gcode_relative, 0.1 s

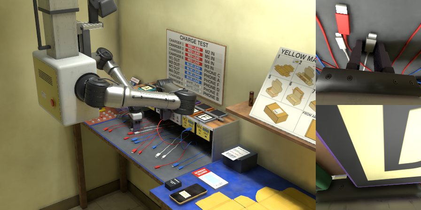R 497 -83 950, 0 0 -100, 1 -100 0, 15. L 425 96 834, 0 0 -100, 26 96 0, 27. Camera -680 -1661 1854, 54 75 -39, 81 -58 0

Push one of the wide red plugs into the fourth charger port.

T1 G91 G1 X0.0 Y0.0 Z0.0 A0.0 B0.0 C0.0 S29.8
T2 G91 G1 X0.0 Y0.0 Z0.0 A0.0 B0.0 C0.0 S0.0
